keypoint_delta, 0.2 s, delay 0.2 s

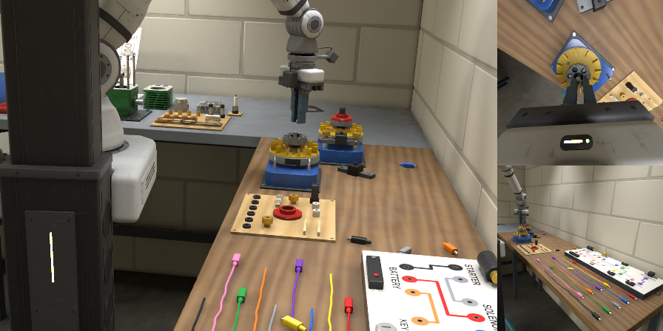R 133 328 1532, 0 100 0, 60 0 -80, 11. Base. Camera 473, 1 28 96, 100 -4 0

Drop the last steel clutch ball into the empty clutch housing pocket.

R506531517504499498498500505 B500500500
